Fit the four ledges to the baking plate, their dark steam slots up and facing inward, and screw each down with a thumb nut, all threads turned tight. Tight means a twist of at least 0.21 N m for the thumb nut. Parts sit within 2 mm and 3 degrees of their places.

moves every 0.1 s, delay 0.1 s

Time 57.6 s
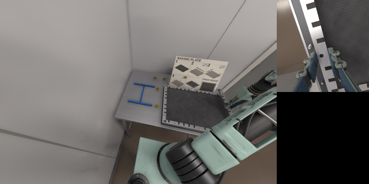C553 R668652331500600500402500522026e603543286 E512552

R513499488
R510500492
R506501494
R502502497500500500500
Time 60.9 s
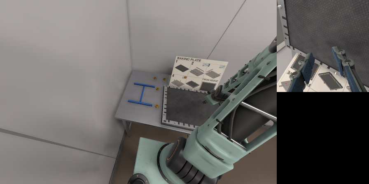C553 R623645344541579545422556473046e562512287 E512552

R441499514500483495500
R440501510495483500500
R440503506490484504500
R440505502486484507500
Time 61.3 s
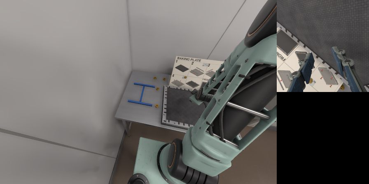C553 R597645349531581549433555451046e551509286 E512552

R439506500483484508500
R439506498480483509500
R440507497478483509500
R440507497477483508500
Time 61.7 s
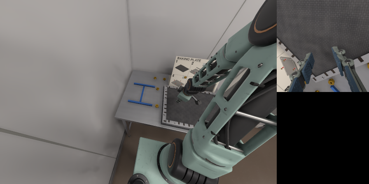C553 R571648348511595530443531424046e550507282 E512552

R439508497477482506500
R441509499480482505500e496512527
R447513501486484503500e493513529
R457517502492487502500e494513527
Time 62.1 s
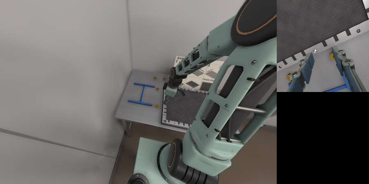C553 R545652348501600503464503407046e549512293 E512552

R473518502497491501500
R485515502499495501500
R494508501
hold
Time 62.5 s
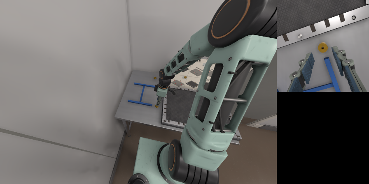C553 R537658348500600499472500404046e547515299 E512552

hold
R500500500
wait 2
R501501500
hold
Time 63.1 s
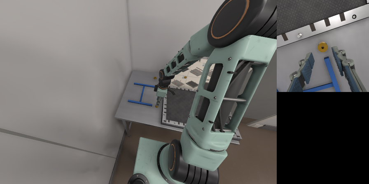C553 R537658349500600500472500404046e547516300 E512552

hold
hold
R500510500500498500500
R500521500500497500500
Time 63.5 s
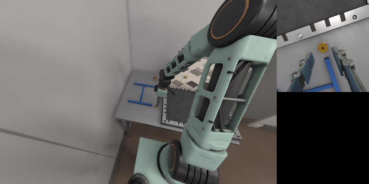C553 R537660349500600500473500404046e547517301 E512552

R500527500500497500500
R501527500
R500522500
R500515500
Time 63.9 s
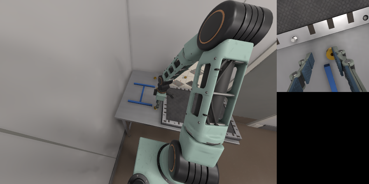C553 R538671349500600500476500403046e547523309 E512552

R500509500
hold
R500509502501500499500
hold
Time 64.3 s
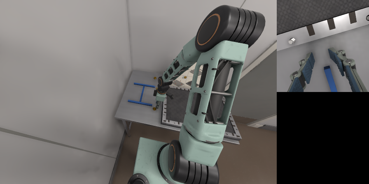C553 R538673348499600499476499403045e547525311 E512552

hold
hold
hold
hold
